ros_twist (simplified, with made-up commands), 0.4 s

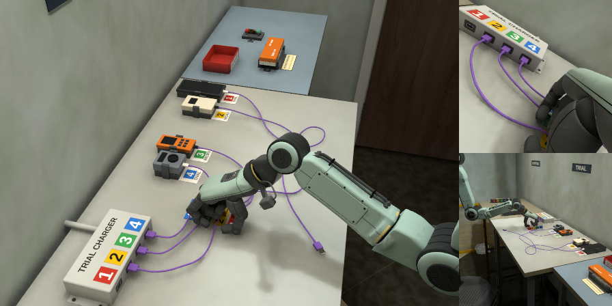R 597 176 851, 1 14 -99, 88 47 7, 13, tips 22 33 130, 23 79 130, 8 52 88, -13 49 79. Base. Camera 84 643 1620, 56 -55 -62, -70 -71 1

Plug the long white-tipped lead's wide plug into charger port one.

twist: {linear: {x: 0.000, y: 0.000, z: 0.016}, angular: {x: 0.00, y: 0.00, z: 0.00}}
gripper: {position: 0.015}
thumb: {thumb_x: 0.000, thumb_y: 0.006, thumb_z: -0.004}
index: {index_x: 0.000, index_y: 0.000, index_z: 0.000}
middle: {middle_x: 0.000, middle_y: -0.001, middle_z: 0.003}
ring: {ring_x: 0.000, ring_y: 0.000, ring_z: 0.000}
cmd_vel: {linear: {x: 0.000, y: 0.000}, angular: {z: 0.000}}
